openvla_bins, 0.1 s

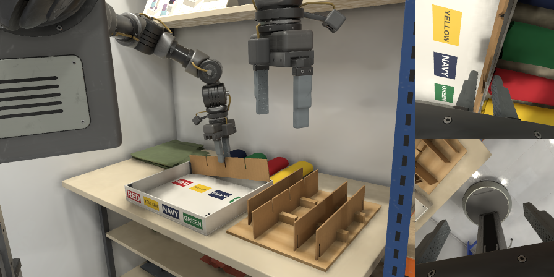R 113 -41 550, 6 96 26, 31 23 -92, 110. L 55 63 1167, 16 97 16, 69 -23 69, 22. Base. Camera 1259, -6 -96 -26

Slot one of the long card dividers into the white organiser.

128 128 128 128 128 128 255 128 128 128 128 128 128 51 128 128 128
